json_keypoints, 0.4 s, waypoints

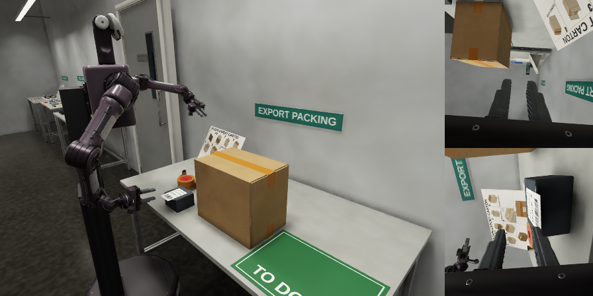R 144 -160 120, 97 22 -13, -13 -2 -99, 34. L 616 240 391, 10 -90 -42, 99 11 0, 20. Base. Camera -85 -1330 725, 45 84 -32, 88 -48 -3
{"right": {"points": [28.4, -187.0, 136.3, 147.8, -159.5, 147.2, 140.8, -160.8, 93.8]}, "left": {"points": [604.8, 348.2, 441.6, 636.1, 242.0, 391.3, 596.5, 237.7, 391.3]}, "base": [0.0, 0.0, 0.000]}

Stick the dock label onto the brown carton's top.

{"right": {"points": [69.0, -177.7, 97.6, 188.4, -150.3, 107.8, 181.2, -151.6, 54.5]}, "left": {"points": [605.3, 349.0, 441.2, 636.6, 242.7, 390.9, 597.0, 238.5, 390.9]}, "base": [-0.1, -0.1, 0.000]}
